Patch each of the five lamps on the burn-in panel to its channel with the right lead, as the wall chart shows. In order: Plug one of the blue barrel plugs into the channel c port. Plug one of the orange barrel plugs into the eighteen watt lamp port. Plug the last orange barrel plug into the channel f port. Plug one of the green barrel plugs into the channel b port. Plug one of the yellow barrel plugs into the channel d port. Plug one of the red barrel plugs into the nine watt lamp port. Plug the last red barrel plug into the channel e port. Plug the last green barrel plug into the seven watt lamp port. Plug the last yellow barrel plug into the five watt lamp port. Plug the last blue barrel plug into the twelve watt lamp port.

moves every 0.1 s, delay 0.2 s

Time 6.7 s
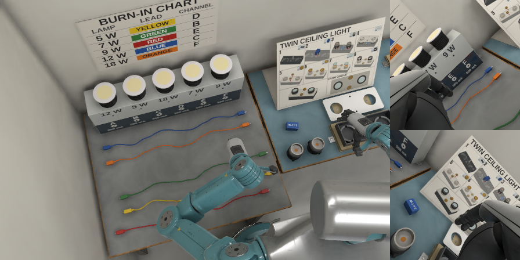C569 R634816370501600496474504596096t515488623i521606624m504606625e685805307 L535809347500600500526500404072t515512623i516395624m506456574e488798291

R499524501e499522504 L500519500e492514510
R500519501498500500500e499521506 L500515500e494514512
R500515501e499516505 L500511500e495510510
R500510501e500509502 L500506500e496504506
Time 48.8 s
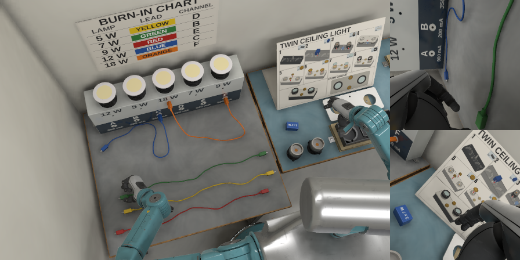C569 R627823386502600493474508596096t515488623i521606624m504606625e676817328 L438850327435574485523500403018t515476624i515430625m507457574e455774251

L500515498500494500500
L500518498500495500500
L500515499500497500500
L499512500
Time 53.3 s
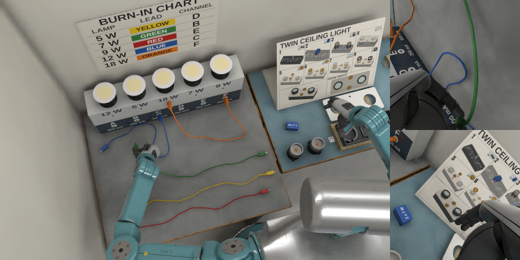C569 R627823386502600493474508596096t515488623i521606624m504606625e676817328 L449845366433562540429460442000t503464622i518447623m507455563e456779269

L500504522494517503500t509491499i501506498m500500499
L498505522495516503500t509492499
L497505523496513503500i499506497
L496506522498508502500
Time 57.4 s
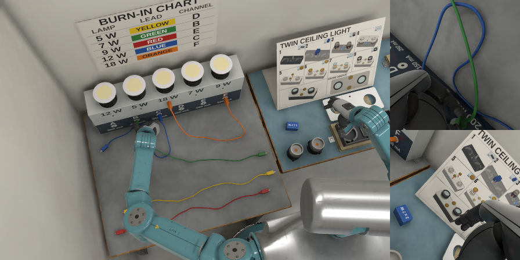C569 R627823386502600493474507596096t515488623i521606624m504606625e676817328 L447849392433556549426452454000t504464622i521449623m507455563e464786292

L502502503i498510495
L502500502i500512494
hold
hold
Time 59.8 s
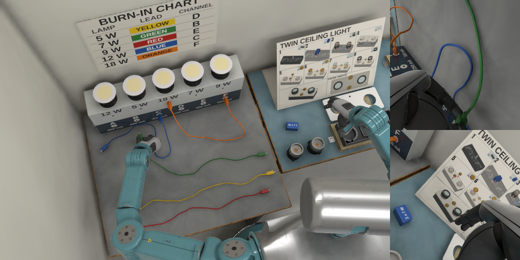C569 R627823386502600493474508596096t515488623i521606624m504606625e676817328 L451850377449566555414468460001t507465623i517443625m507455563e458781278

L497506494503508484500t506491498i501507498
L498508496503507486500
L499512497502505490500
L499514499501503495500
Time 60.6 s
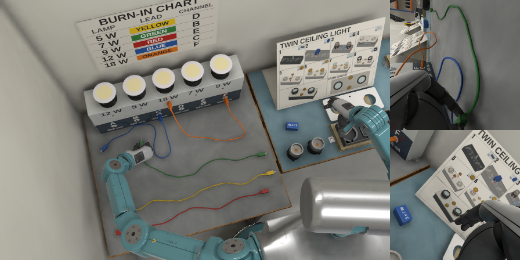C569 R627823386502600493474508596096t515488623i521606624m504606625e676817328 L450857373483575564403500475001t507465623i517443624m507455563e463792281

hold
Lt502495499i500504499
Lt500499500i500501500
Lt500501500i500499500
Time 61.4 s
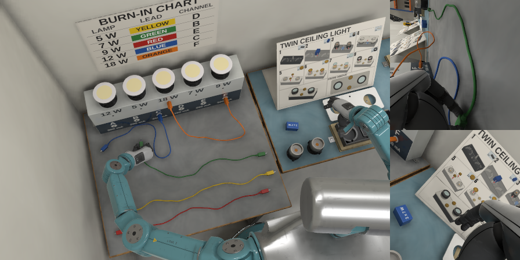C569 R627823386502600493474508596096t515488623i521606624m504606625e676817328 L450858373483575564403499474004t506468624i517443624m507455563e463792281

Lt506508500i499486501m500502507
Lt506506501i498485501m500502507
Lt504502501i497488501m499501508
L500496500
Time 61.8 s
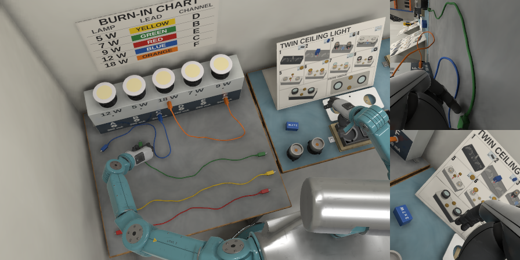C569 R627823386502600493474508596096t515488623i521606624m504606625e676817328 L450858373483575564403500475015t511475624i517432625m507456567e464792281

L499487500t502500500m500500504
L499480500i500504500m500500502
L500479500i501506500
L500483500i501506500e493488495
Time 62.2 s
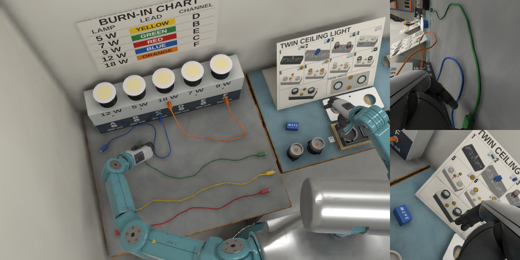C569 R627823386502600493474508596096t515488623i521606624m504606625e676817328 L450855373483575564403499475021t514476624i514423626m506457574e463791280

hold
hold
Li500501500
L500500500
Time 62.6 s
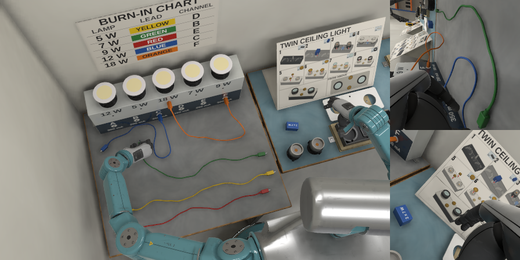C569 R627823386502600493474508596096t515488623i521606624m504606625e676817328 L450849373483575564403499474018t515476624i515429626m506457574e460787278

L500499500500497497500
L500498499500493492500
L499497497500489487500
L499497497501487486500
L500498497501487486500
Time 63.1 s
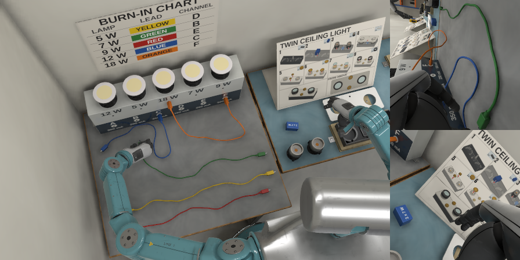C569 R627823386502600493474508596096t515488623i521606624m504606625e676817328 L450849373484576563405504470018t515476624i515429626m506457574e460787277

L499497497501488486500
L499497497501488485500e503508490
L499498496501488485500e504512488
L500498496501488486500e505513487
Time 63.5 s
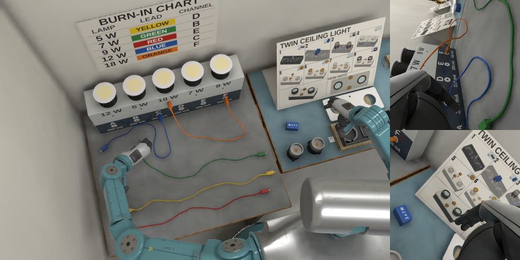C569 R627823386502600493474508596096t515488623i521606624m504606625e676817328 L450848372488578561415524453018t515476624i515430626m506457574e460788273

L499498497501488486500e506513487
L499498497501487486500
L499498497500487486500e506510488
L499497496500488486500
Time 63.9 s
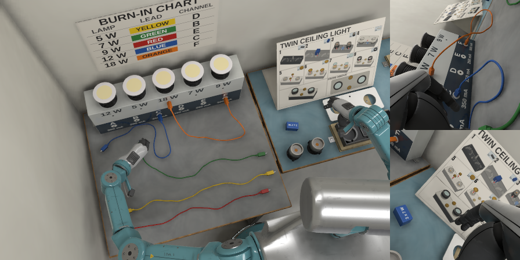C569 R627823386502600493474508596096t515488623i521606624m504606625e676817328 L450847370494580560432541439018t515476624i515430626m506457574e462793268

L500498496501488486500e508513488
L499499497501488486500e508513488
L499499497501488486500
L499498496501487486500e506508488
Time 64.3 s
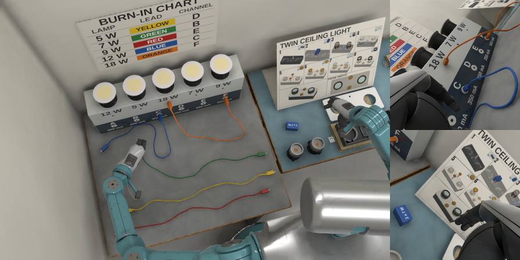C569 R627823386502600493474508596096t515488623i521606624m504606625e676817328 L450846368500580560454553429018t515476624i515430626m506457574e464798263

L500498496501487486500e508509487
L500498496501488486500e508509488
L500498496501488486500e506506489
L499499496501488486500e507506489
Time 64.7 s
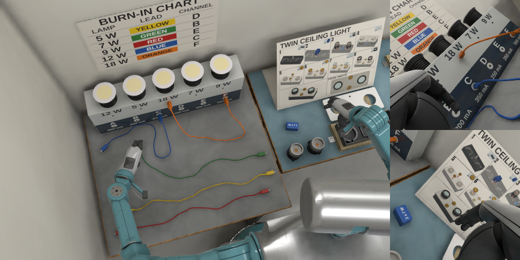C569 R627823386502600493474508596096t515488623i521606624m504606625e676817328 L450845367506579561481561423018t515476624i515430626m506457574e467801258

L499499496501488486500e506505490
L500499496500487486500e504503489
L500499496500487486500
L499499496501488486500
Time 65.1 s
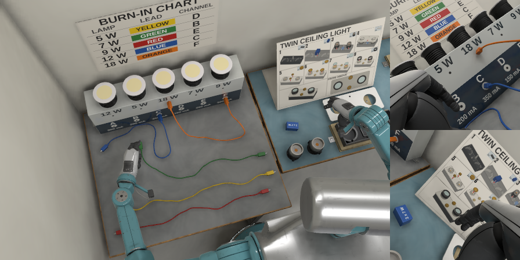C569 R627823386502600493474508596096t515488623i521606624m504606625e676817328 L449844365511577563508563422018t515476624i515430626m506457574e469804253

L499499496501488486500
L499499495501488486500
L500499495501488486500
L500499496501487486500
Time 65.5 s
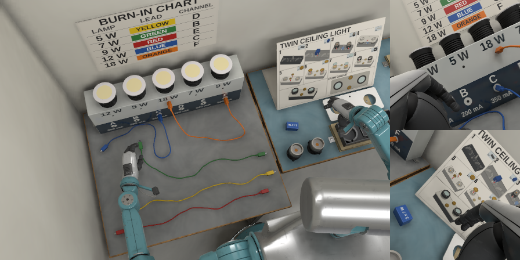C569 R627823386502600493474508596096t515488623i521606624m504606625e676817328 L449844364515574566535558426018t515476624i515430626m506457574e470804249

L500500496500487486500
L500501495500488486500e493489496
L500501495501488486500e492488498
L499501497501488486500
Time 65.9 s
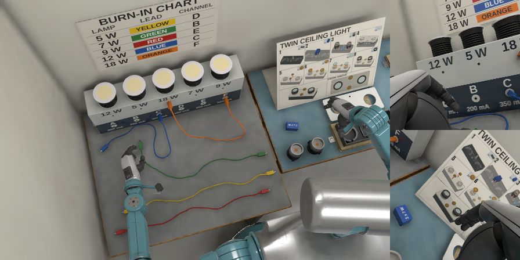C569 R627823386502600493474508596096t515488623i521606624m504606625e676817328 L449843362518570569559549436018t515476624i515430626m506457574e469801246

L500503498501488485500
L500504499500488486500
L500505500500488486500e494493505
L500505500500487486500e495494506
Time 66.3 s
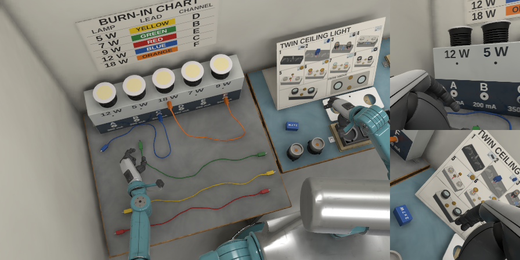C569 R627823386502600493474508596096t515488623i521606624m504606625e676817328 L449844360520565573579534449018t515476624i515430626m506457574e466797245

L500505501501487486500e498499505
L500504501501488486500e500502505
L501504502500488486500e497498507
L500507504500490488500e494495512
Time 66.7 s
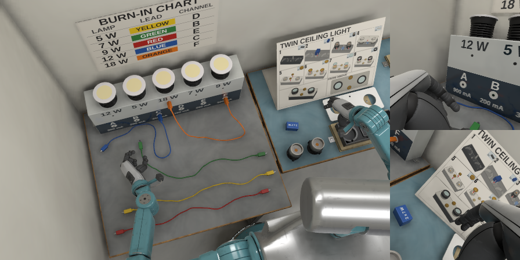C569 R627823386502600493474508596096t515488623i521606624m504606625e676817328 L449846361519561577592516465018t515476624i515430626m506457574e465796248

L500514508500494493500e499504514
L499514509500497497500
L500508505
hold
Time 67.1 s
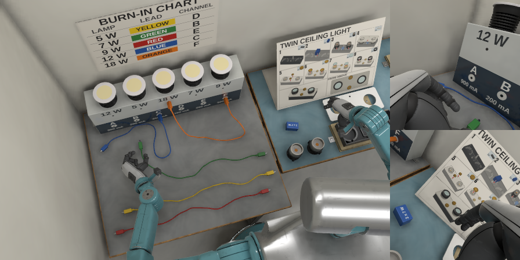C569 R627823386502600493474508596096t515488623i521606624m504606625e676817328 L449849363518557580598501478018t515476624i515430626m506457574e464796252

hold
hold
L501502504500494500500
L502505508500487500500
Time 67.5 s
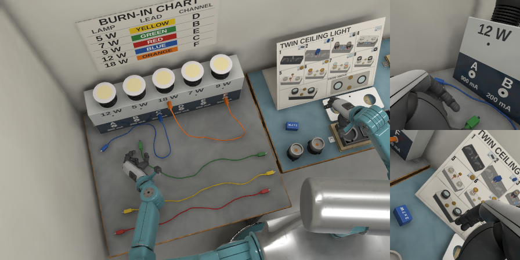C569 R627823386502600493474508596096t515488623i521606624m504606625e676817328 L449851364517557580598500479018t515476624i515430626m506457574e465798253

L503506511500484500500
L502506510500484501500
L501506509500484501500
L501507509500484500500
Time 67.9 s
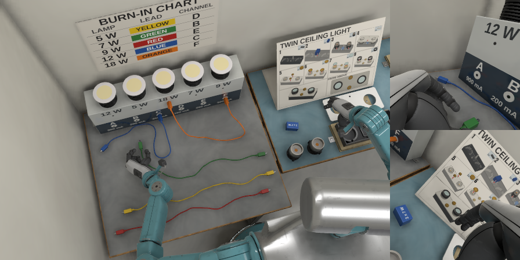C569 R627823386502600493474508596096t515488623i521606624m504606625e676817328 L449853367503557582600500497018t515476624i515430626m506457574e469804257

L501509509500486500500
L501510509500490500500
L500510507500495500500
L499509504500498500500
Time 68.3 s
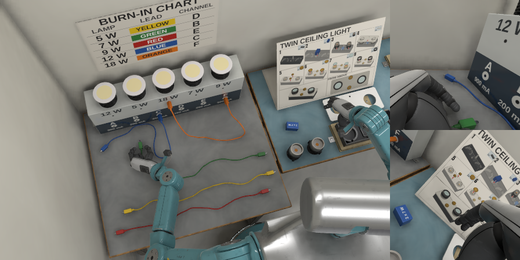C569 R627823386502600493474508596096t515488623i521606624m504606625e676817328 L449856371485557581598500518018t515476624i515430626m506457574e477813266

L499506502
hold
hold
L500503500t499498500i500503500
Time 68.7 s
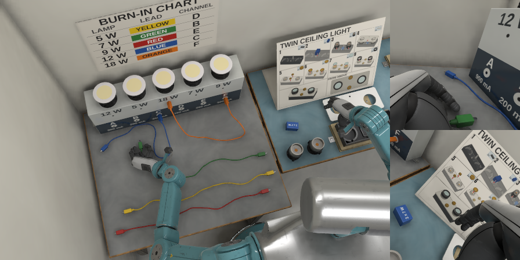C569 R627823386502600493474508596096t515488623i521606624m504606625e676817328 L449859373483557580598500521018t516476624i515430626m506457574e480816270

L500504500t499496500i500506500
hold
Lt499495500i500506500
Lt499495500i500507499
Li500508499
Lt499495500i500508499
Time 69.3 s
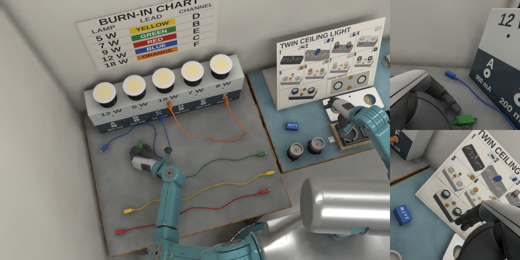C569 R627823386502600493474508596096t515488623i521606624m504606625e676817328 L448859373482557580598500521012t516473625i516433626m506457574e480816270

Lt498495500i500506500
Lt498495500i500505500
Lt498494500i500506500
Lt498497499i500503499
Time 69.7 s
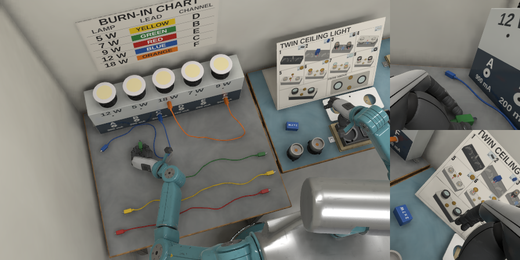C569 R627823386502600493474508596096t515488623i521606624m504606625e676817328 L448859373482557580598500521004t517468625i516440626m506457574e481816270

L500503500t500488496i502512495m500500499
L500496500501501499500t501479492i504521491m500500497
L500487499503503499500t501473489i504526488
L499485499508507499500t501477491i502523490m500500497
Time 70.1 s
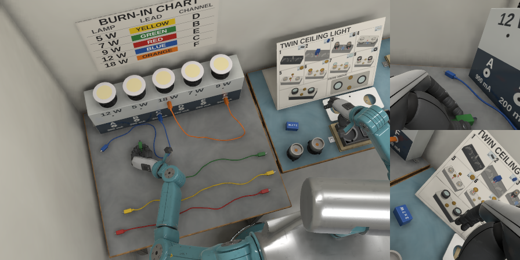C569 R627823386502600493474508596096t515488623i521606624m504606625e676817328 L449859373483557580598500521002t517466625i517442626m506457574e481816270

L499490498512510498500t503486495i498515494m500500497
L498492498514512497500t505489496i499513495m500500497
L498492498515512497500t506489496i501512495m500500497
L499493497515512497500m500500497
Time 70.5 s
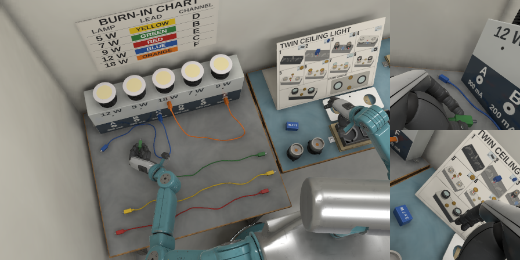C569 R627823386502600493474508596096t515488623i521606624m504606625e676817328 L449853373493546588599495510001t514466624i518443626m506457570e477814264

L499494497515512498500t503486496i502513496m500500497
L500493497515512497500t501486496m500500497
L501492499515512497500i501514495m500500497e533524494
L500488502514510497500i501514495m500499498e556538508
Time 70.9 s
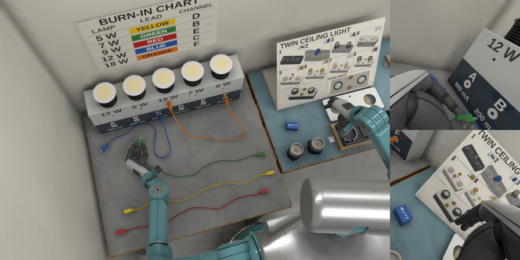C569 R627823386502600493474508596096t515488623i521606624m504606625e676817328 L449849372512526596599491490001t518466624i517442626m506456566e478813257

L500498496508506496500t501487496m500499498e570540521
L500507491504504496500i502513495e555526522
L501503493505505496500t501488496i502512495m500499499
L501495497506505492500
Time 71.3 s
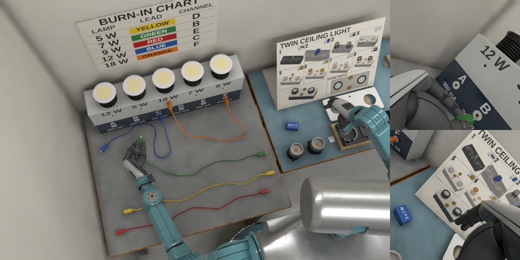C569 R627823386502600493474508596096t515488623i521606624m504606625e676817328 L449847371525510596596487477002t517466624i516443626m506455563e498826259

L502494498504504487500i502512496
L501496500501502488500t500488496
L500498503498500492500
L500499504496499494500
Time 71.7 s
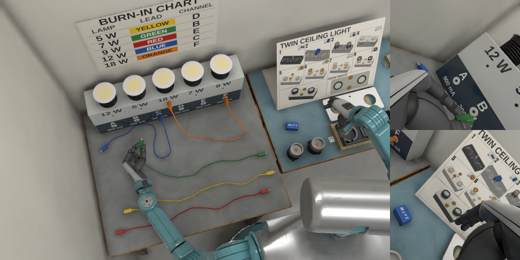C569 R627823386502600493474508596096t515488623i521606624m504606625e676817328 L450845369531500595592476469002t517466624i516442626m506455563e502828261

L502498503496499495500e471485486
L502499503496499495500
L501499506494498492500
L499501507490495489500
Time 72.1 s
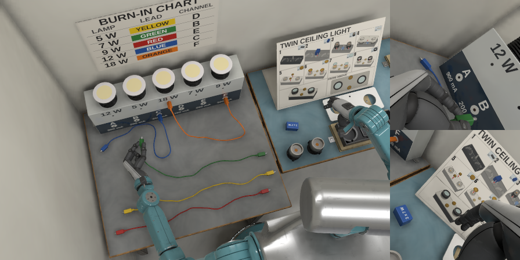C569 R627823386502600493474508596096t515488623i521606624m504606625e676817328 L451845371531502595590467472002t517466624i516442626m506455563e492823256

L497502507487494489500
L497502507486493489500t501487496i503514495
L498501508485493489500t501485495i503517493
L499501509485493489500t501482494i503519492e499497522
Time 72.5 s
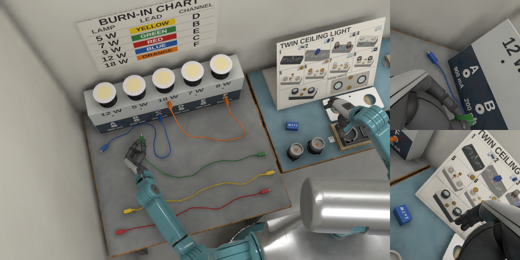C569 R627823386502600493474508596096t515488623i521606624m504606625e676817328 L450846374525512596585451484002t517466624i516442626m506455563e503829265

L498500509486493489500t501480493i503521491e489494519
L497501508486494489500t501482494i503518493
L498502511487495489500t501485495i502516494
L497502514489495491500t501487496i501513495
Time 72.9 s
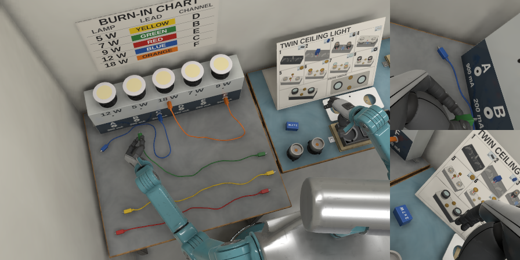C569 R627823386502600493474508596096t515488623i521606624m504606625e676817328 L449847377519529594577436504002t517466624i517443626m506455563e505828275

L496503516492496494500t502485495i503516494
L496505517t501487496i502514495
L497504513t501489497i502512496
hold
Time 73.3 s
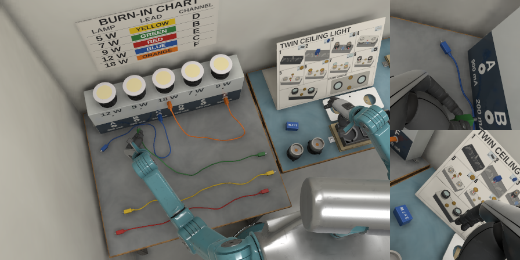C569 R627823386502600493474508596096t515488623i521606624m504606625e676817328 L448848383517540590568429518002t517466624i516443626m506455563e502824286

L499500501
Lt501488496
hold
hold
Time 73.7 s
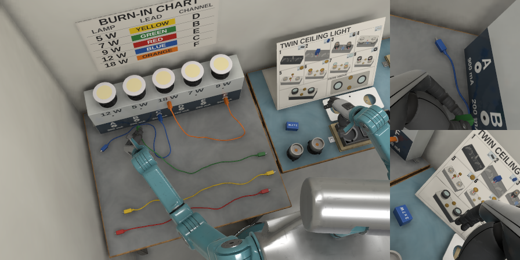C569 R627823386502600493474508596096t515488623i521606624m504606625e676817328 L447849385517540590568429519002t517466624i516442626m506455563e501823290

L499500503498501499500
L498500507496502499500
L498500508
L498501506
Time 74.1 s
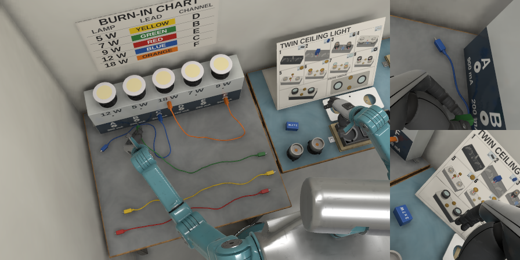C569 R627823386502600493474508596096t515488623i521606624m504606625e676817328 L447849386518542589568429519002t517466624i516442626m506455563e500822290

L498500505
L498500505
L499499506
L500500505
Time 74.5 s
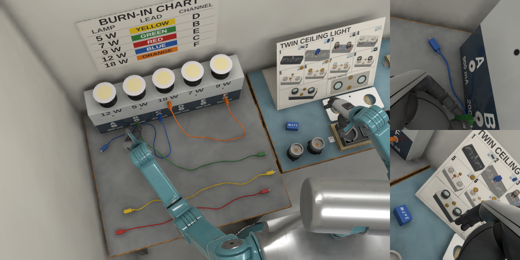C569 R627823386502600493474508596096t515488623i521606624m504606625e676817328 L446849389519543588568429520002t517466624i516442626m506455563e499820294

L500500504t501488496i502514495
Lt502485495i503517493
Lt502482494i503519492
Lt503480493i504521491
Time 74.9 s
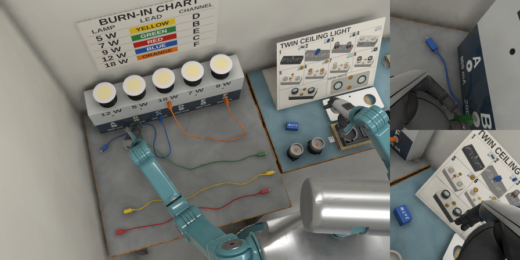C569 R627823386502600493474508596096t515488623i521606624m504606625e676817328 L446849390519543588568430520002t516466624i516442626m506455563e498819295

Lt504476491i505524489
L501498504t504475490i505525488
L501498506
L501498508
